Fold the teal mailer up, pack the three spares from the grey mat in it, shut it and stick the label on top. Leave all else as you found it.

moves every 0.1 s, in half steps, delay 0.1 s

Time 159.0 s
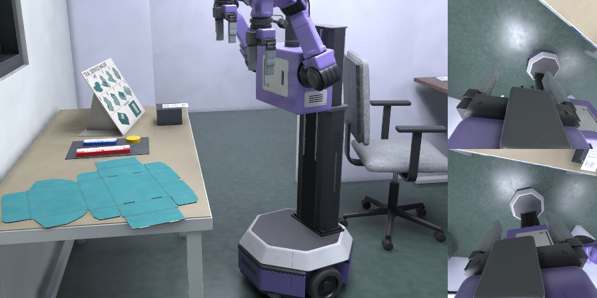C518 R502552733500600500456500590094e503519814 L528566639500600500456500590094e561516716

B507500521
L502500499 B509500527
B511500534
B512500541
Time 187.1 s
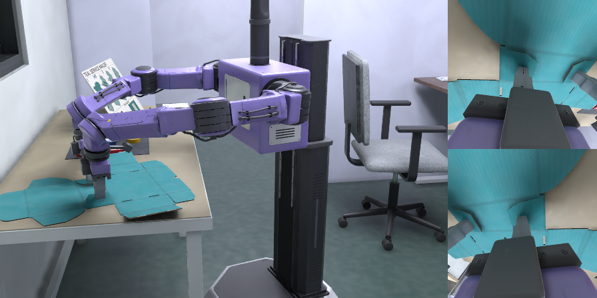C518 R395646615509598481460521589000e428582701 L410645583492598519460480589000e492577544

R500500500
R499486506 L504486495
R495444524504500502500 L517444482496500498500
R497406550508500504500e499450538 L538406467493500498500
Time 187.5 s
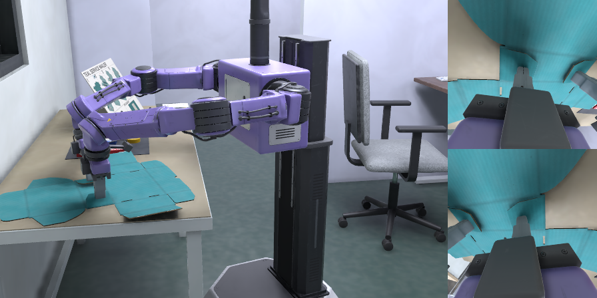C518 R395645616509598481460521589000e428582701 L410644582492598518460480589000e492577544

R510394580509500506500e503444570 L570396460491500494500e559438456
R531414604511500504500e509454598 L602416456491500494500e580452440
R548448624511500504500e516466621 L629450458491500494500
R562474633512500503500e526476631 L644476465491500494500
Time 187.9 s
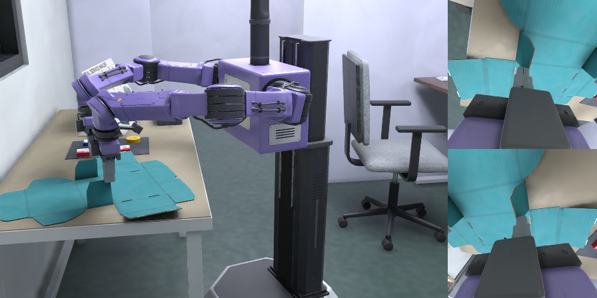C518 R399628632505599487460514590000e429572716 L424628575493599513459486590000e505567535

R581492632512498503500e534484629 L653492480490500493500
R596500625512498503500e541492622 L658500497490500493500
R609506616511498502500e547498612 L658506511491500492500
R612514609511500502500e551504604 L656514518491500492500
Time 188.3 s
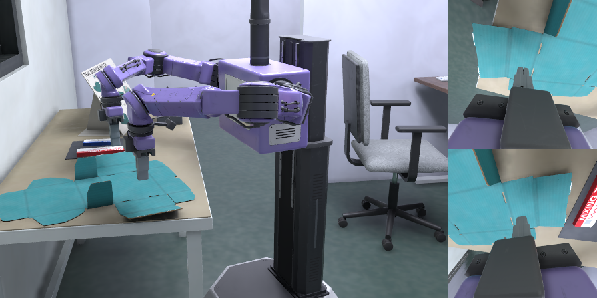C518 R411628650503600492459508591000e433571732 L446627572495600507459491591000e519565527

R609532598511500502500e550514590 L646532521491500492500
R592550583512500503500 L624550519490500493500
R561564554510500503500 L582564513
R529568528507500502500 L542568506494500495500
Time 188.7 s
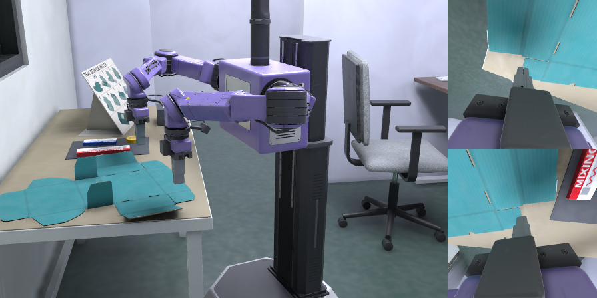C518 R428633666500600498459502591000e442573748 L470633575498600502458498591000e534567522

R510566510 L514568502
R502558503 L503560500
R501548502502500499500 L501548502
R501536502 L501536502
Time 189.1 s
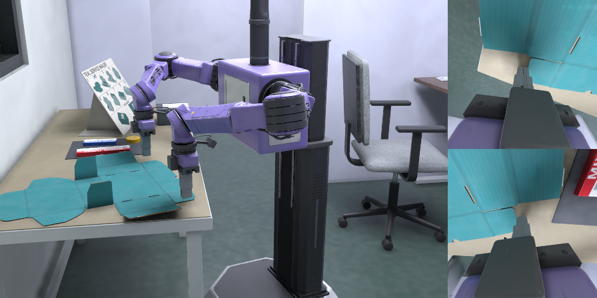C518 R431645668500600500459500591000e442576750 L473645575500600500458500591000e534571521

R502524499 L500524503
R502516496 L498516504
R506508488 L496508511
R506502485e492506489 L494502515
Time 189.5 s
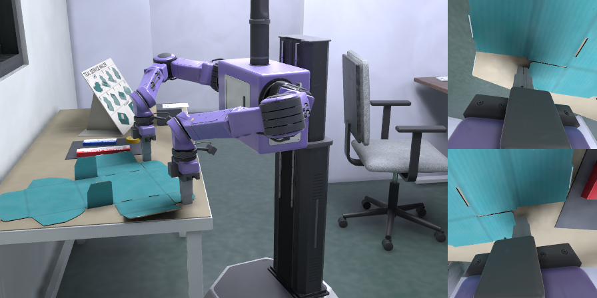C518 R431648668500600500459500591000e442577749 L473648576500600500458500591000e533571521

hold
R503500490 L496500508
R502494493 L498494507
R502484493 L496484508
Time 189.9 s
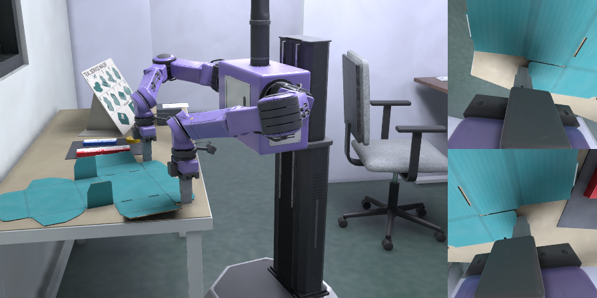C518 R431648667500600501459499591000e441578748 L472648576501600499458502591000e531571522

R504466489 L496468511
R509454486 L494454515
R513446478 L491446522e494478505
R511454482 L492452519e495482504
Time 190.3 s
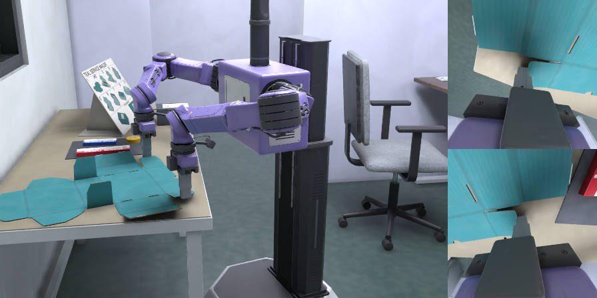C518 R432641665500600501459499591000e441575747 L472642578501600499458501591000e531568523

R502476499 L500476503e510498497
R493508518 L508508484
R488538524 L512538476
R492552519 L510552480
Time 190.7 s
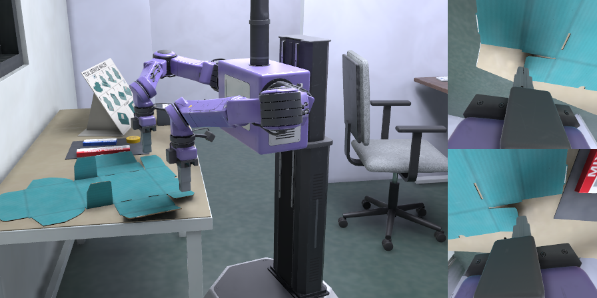C518 R431640666500600501459500591000e441574748 L472640577500600500458501591000e532568522

R496548508 L504548492
R500534497e496518498 L498534501
R506516491 L494516509
R506506488 L495506514
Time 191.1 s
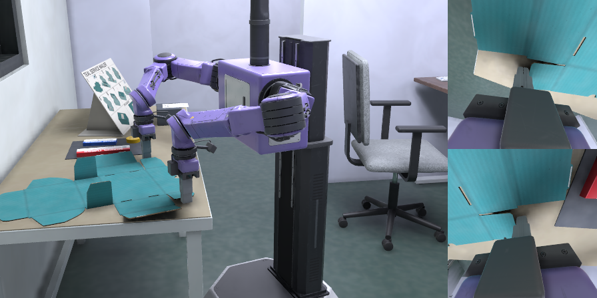C518 R431647667500600500459500591000e441578749 L472647576500600500458500591000e532571522

hold
hold
hold
R505488494 L498488507
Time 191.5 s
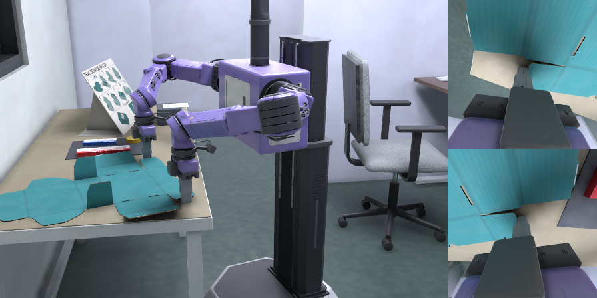C518 R431647666500600501459499591000e441578748 L472647577500600499459501591000e531571522

R506476491 L496476511
R510462483 L493462518
R512454476 L489454526e486480505
R518452464 L484450535e474478509
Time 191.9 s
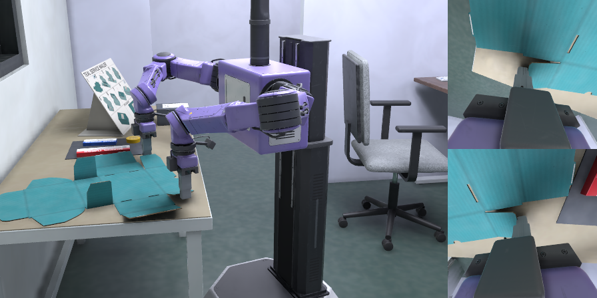C518 R432643665500600501459499591000e441576748 L472643578500600499459501591000e531569522

R522454456497500500500 L478452544504500502500
R527460442492500496500e481482464 L472460556508500504500
R531470434487500492500e481494464 L468470567515500506500
R533486428481500492500 L464486572519500508500
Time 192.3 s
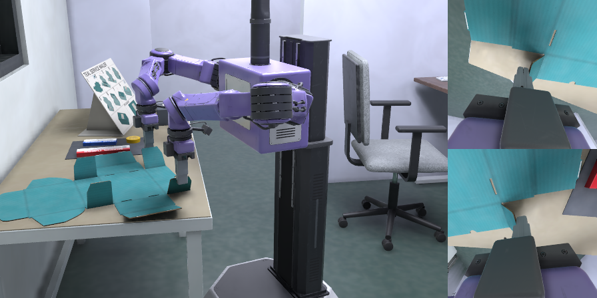C518 R436635656501600498459503591000e437571741 L468635587499600502459497591000e524565525

R533498428480500490500 L465498574520500510500
R534514429477500490500 L467514570521500512500
R531528434477500490500 L469528566521500512500e468528507
R526542445482500493500 L474542555518500507500e466532508
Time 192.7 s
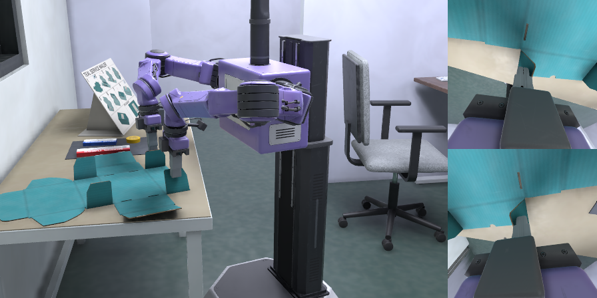C518 R441635646506599488459514590000e435572737 L463635597494599512459486590000e519565527

R522548456489500496500 L479548546512500506500e468536507
R516546471 L487546532
R511538482 L493538520
R506530491 L496530511
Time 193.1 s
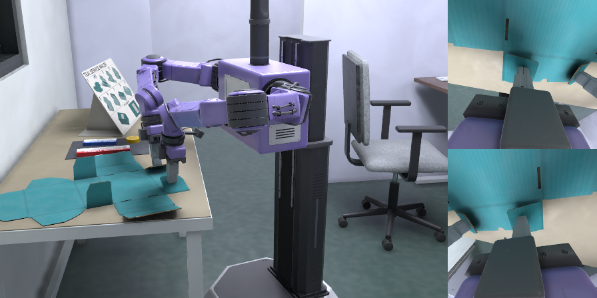C518 R444644638509598482460520589000e432577731 L459644605491598519459479589000e513570529

R504522495 L498522504
R500514497 L500514503
R498500501e501508504 L502504499
R488460514e508490521 L506480491
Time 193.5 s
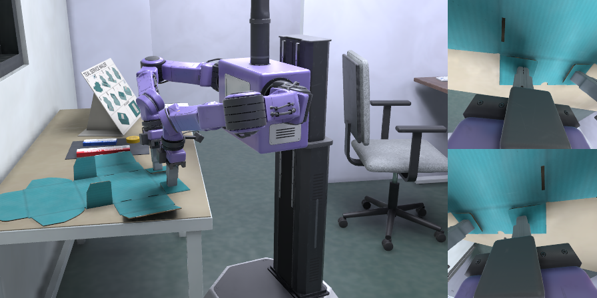C518 R444646638508598481460520589000e432578730 L459646605491598519459479589000e512571529

R473416520e514472532 L510450480499500498500
R453394500508500497500 L512422473491500502500
R438406464516498495540 L517412470481500504500
R428442417527498492540 L526416471470498507500e524436505
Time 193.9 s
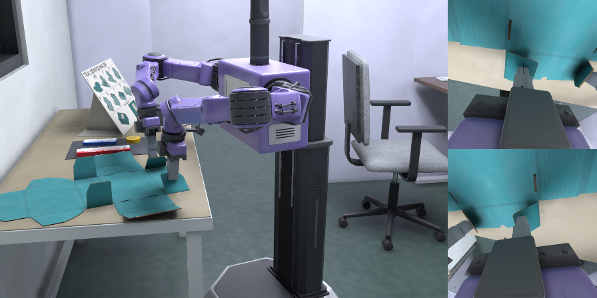C518 R439634639509598483460519590000e433574733 L460637602490598517460481589000e515568528

R423482388531496492540 L534426469464498509524
R433530388532498493539e484498319 L541446474466498508500
R446566405530498493500e496528338 L541464482472498506500
R468584441e500544390 L530484490482498503500
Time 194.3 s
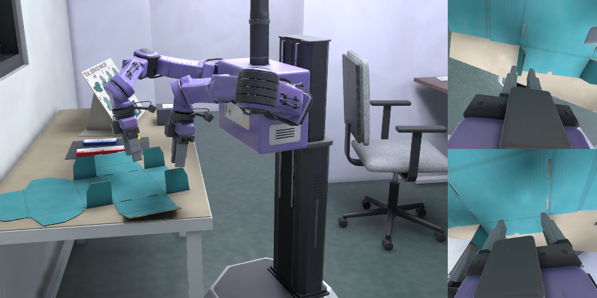C518 R427631623515599501459505591076e429568709 L466626598485599499459495591024e519558529

R483582470509498498500e501546444
R494562492
R500542500500500503500 L501498502
R500528500
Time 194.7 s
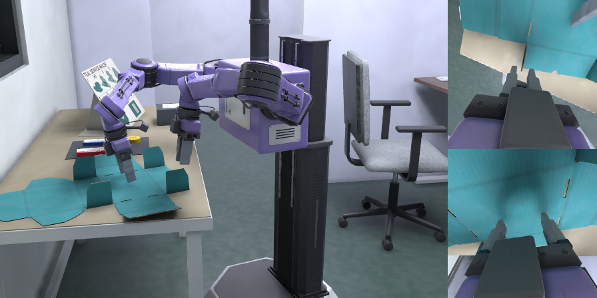C518 R424644617517598508458500591076e429575695 L469625597484598493459500591024e520554530

R500522500
R500518500
R498516501
hold
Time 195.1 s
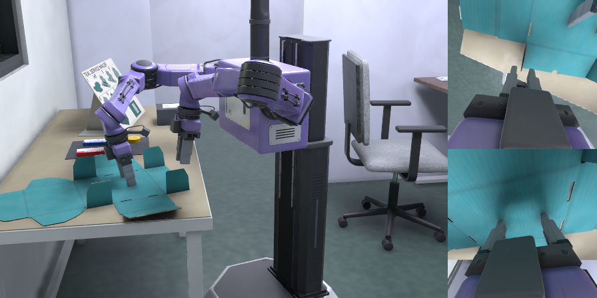C518 R424647617516599507459500591076e428576694 L469624597484598493458500591024e520554530

R500514503
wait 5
L496500498
hold
hold
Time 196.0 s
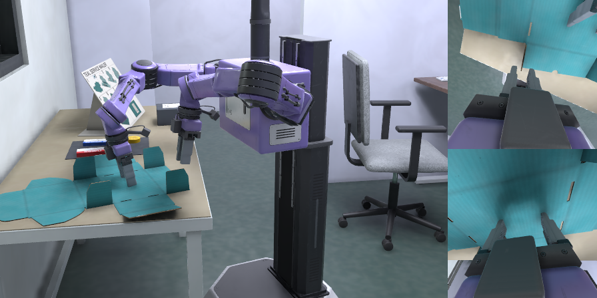C518 R424647617515599507459500591076e428576695 L469624597484598493459500591024e520554530

hold
L495532504
L495562506
L495572506e468528504
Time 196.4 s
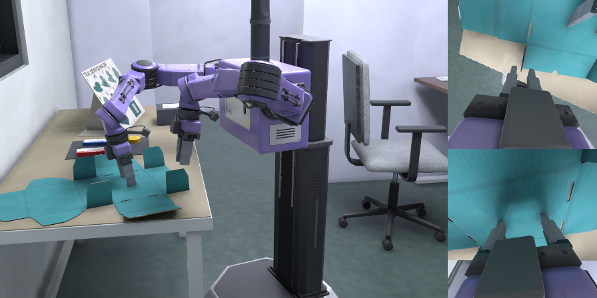C518 R424647617515599507459500591076e428576695 L468628597484598493458500591024e518556530

L497560502e476530501
L498536501e487518500
L500518500500500500476e493512500
hold
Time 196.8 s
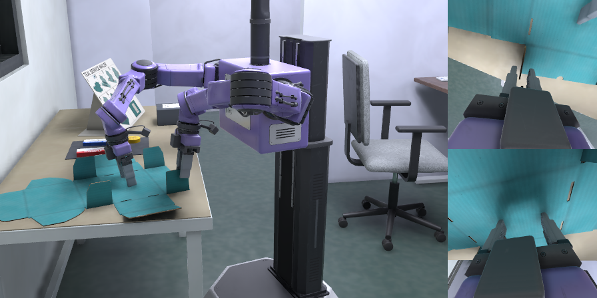C518 R424647617515599507459500591076e428576695 L468636598484598493458500591023e515559531

hold
hold
L497500500500500497500
L492494496504500489500
L486490495510500480500
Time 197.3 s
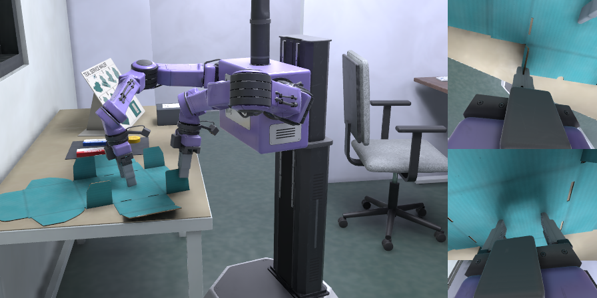C518 R424647617515599507459500591076e428576695 L468636598485599493458500591002e515559531

L486490495510500483500
hold
L493498498
L494498499500500500500
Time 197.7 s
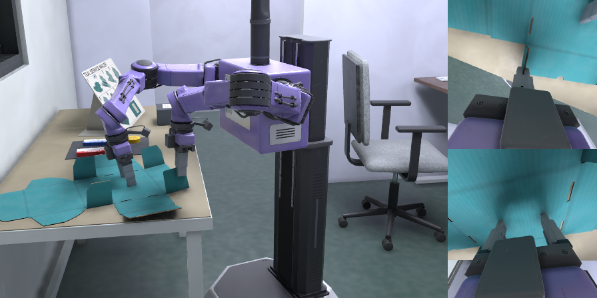C518 R424647617515599507459500591076e428576695 L467635597494600497459500591002e515559531

hold
hold
L496500498
L488494494500500503508
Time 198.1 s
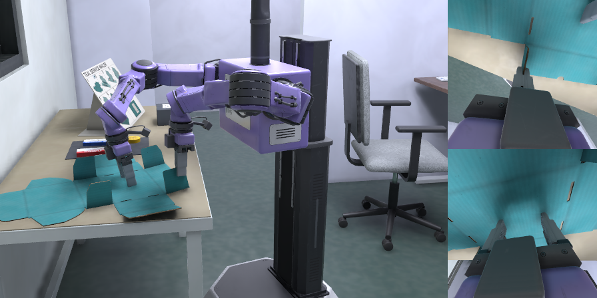C518 R424647617515599507459500591076e428576695 L467635597495600497459501591002e514559531

L474486489
L456478481
L440476473e494498505
L426480468e488506504
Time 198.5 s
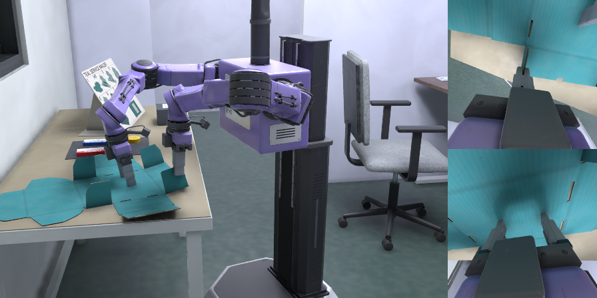C518 R424647617515599507459500591076e428576695 L465633596496600497459501591003e514559531

L421490464e484512505
L420502463e479516506
L424512465
R504514502 L433520468498496504500
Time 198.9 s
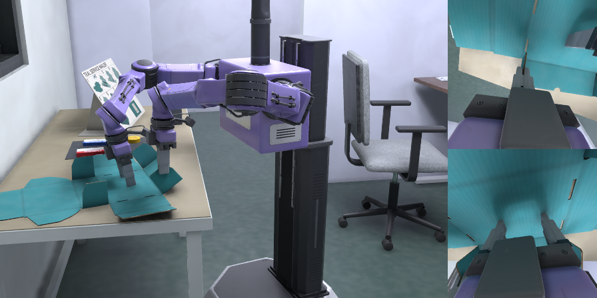C518 R424647617514599506459500591076e428576695 L454631591496600498460500592003e512560532

L446524475
L461524482498496504508
hold
L491518494
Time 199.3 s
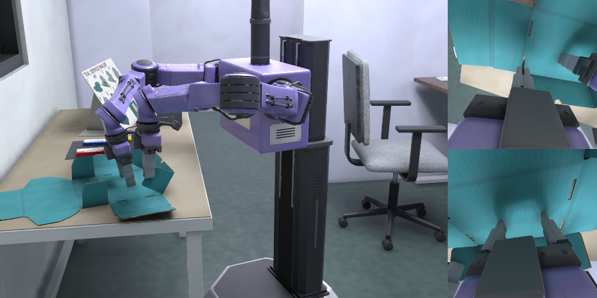C518 R424647617514599506459500591076e428576695 L444632587495600498459500591003e509562533

hold
hold
hold
hold
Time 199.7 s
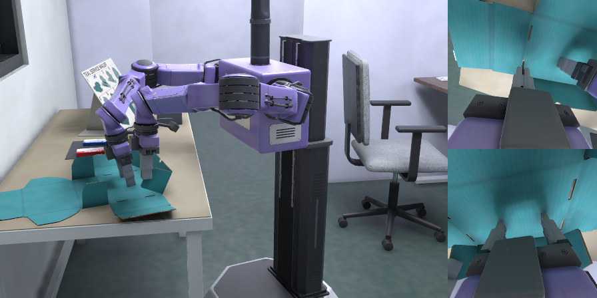C518 R424647617514599506459500591076e428576695 L443633586494600498459500591003e508562533

hold
L497502500500500500500
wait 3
L499502498500500500500
hold
hold
L497502500
L497502500500500500523
hold
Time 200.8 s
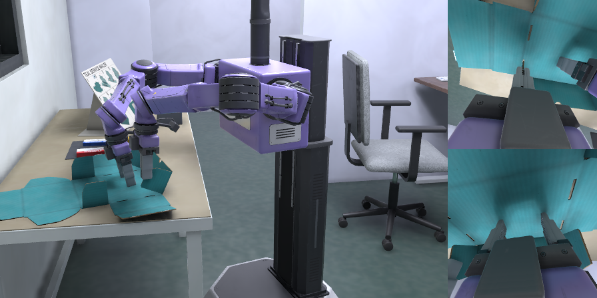C518 R424647617515599507459500591076e428576695 L443632586494600498459499591004e509562533

hold
hold
L504506502496500505534
L520530507487502522500
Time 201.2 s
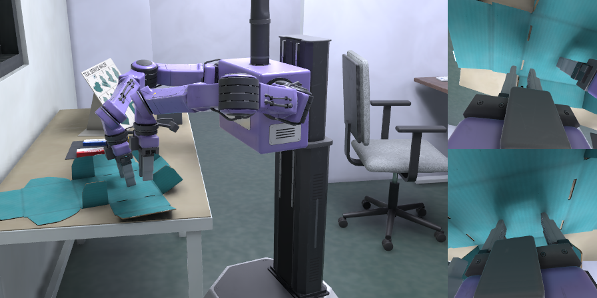C518 R424647617515599507459500591076e428576695 L443633586493600497459500591056e509562533

L538552517478504541534e522510483
L543560520475504554500e519516486
L534554519478504551500e510520487
L518540511486502535500
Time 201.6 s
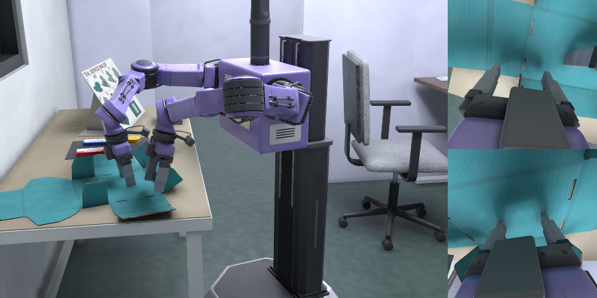C518 R424647617515599507459500591076e428576695 L449641589468594485460501592090e511564531

L501530504
L481516492
L464504485
L453498478500500500500
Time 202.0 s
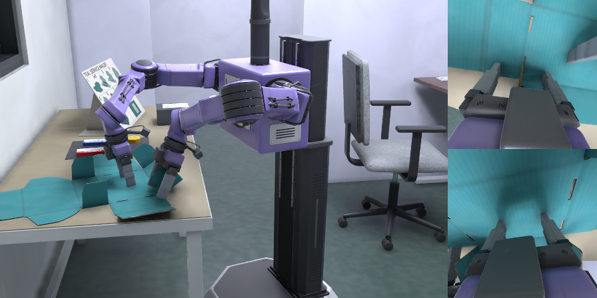C518 R424647617515599506459500591076e428576695 L448644589461590483461500592090e510565531

L444498475
L441502472e491514502
L438508471
L445514474
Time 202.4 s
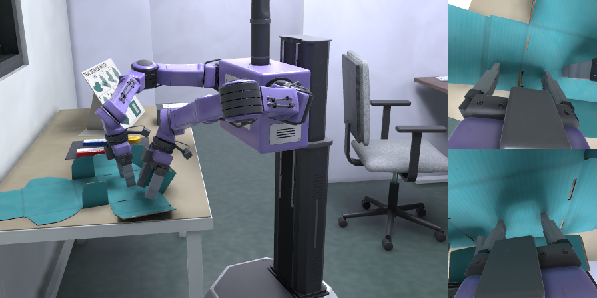C518 R424647617514599506459500591076e428576695 L440643585461590483461500592090e510565532

L450518477
L461518482500500503500
L472516486
L488512494504500495500
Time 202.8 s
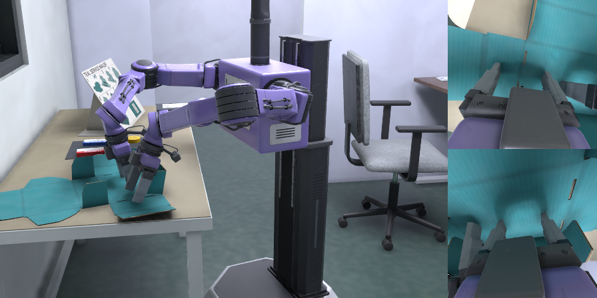C518 R424647617515599506459500591076e428576695 L432645582461590483461500592090e507568533

L502512499506500485500
L507514502
R500504503 L507516502
R486462505 L504518502
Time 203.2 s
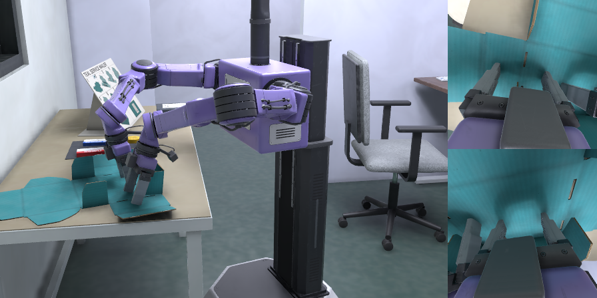C518 R424647617515599507459500591076e428576695 L433646582466593485460500592090e506568533

R469416508502500496460e503462508 L503522500500502497500
R441382514500502497460e506446511
R419384518502502499460e506456505
R391410524500502500484
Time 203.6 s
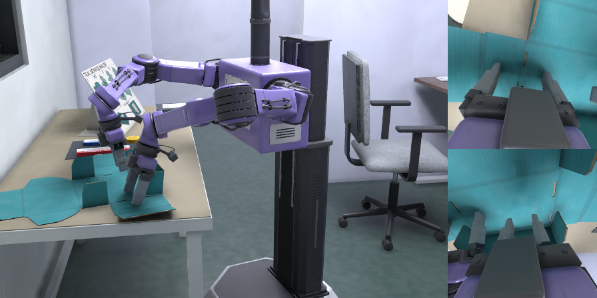C518 R416631619516598507460500592030e429569696 L433646582466593486460500592090e506568533

R372438529
R357468530
R361494524e507524442
R385520514
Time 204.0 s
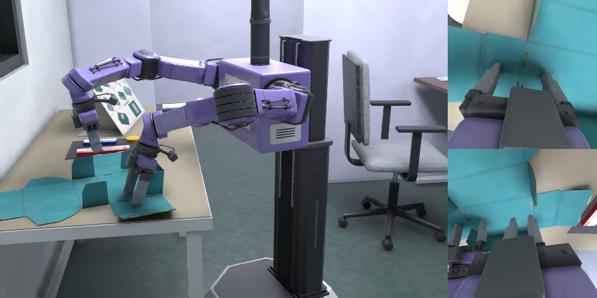C518 R397623624516598506460501592024e430567694 L433646582466593486460500592090e506568533

R418534504
R454530499
R479518498501502502500
hold
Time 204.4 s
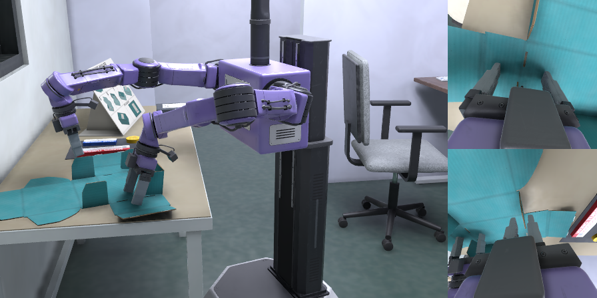C518 R384627625517598507460501592024e431573684 L433646582466593486460500592090e506568533

hold
hold
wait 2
R496504498
hold
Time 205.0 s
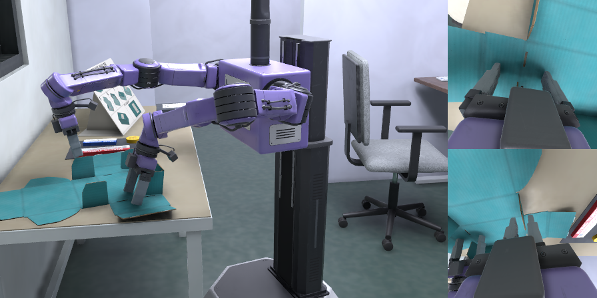C518 R384627625516598507461500592024e432573683 L433646582466593486460500592090e506568533

hold
hold
R500534497
R502564496500498500500
R502576496
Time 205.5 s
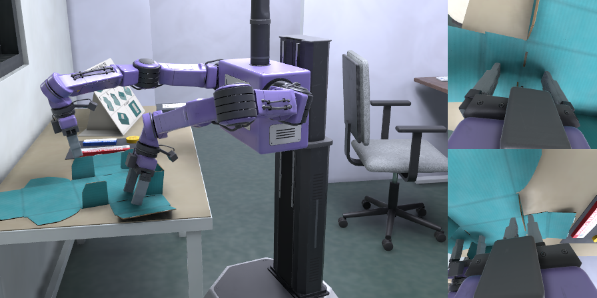C518 R384628625516598507461500592024e432574683 L433646582466593486460500592090e506568533

R499562498
R499538498
R499518498498500501476
hold
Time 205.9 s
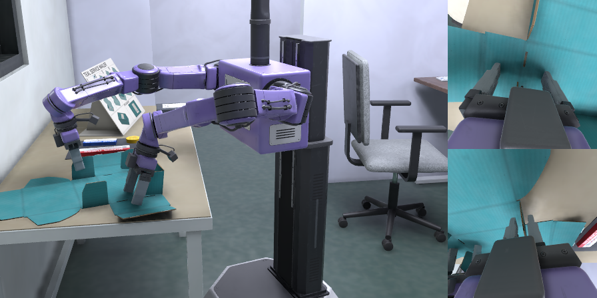C518 R384639625516598507460500592024e431578683 L433646582466593486460500592090e506568533

hold
hold
R499502498501500502500
R500498500497500510500e491496534
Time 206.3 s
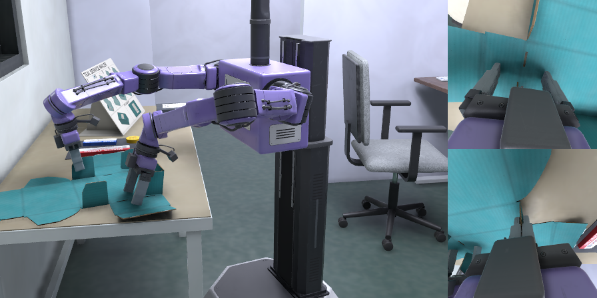C518 R384639625516599506461500592006e431578684 L433646582466593486460500592090e506568533

R504494502491500522500
R509488506483500538500
R514484509477498550500
R521480512473498558500e493464630
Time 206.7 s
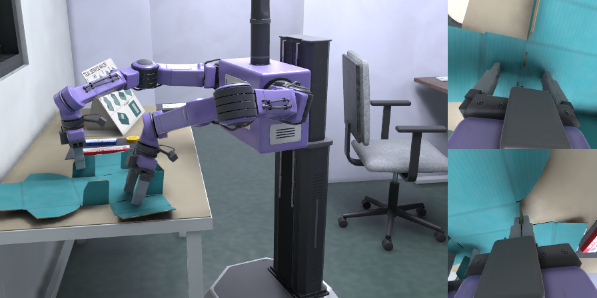C518 R385638625500600501461499592006e429576693 L433646582466593486460500592090e506568533

R527480512472498559500e501476622
R523486508478498544500e504486582
hold
hold
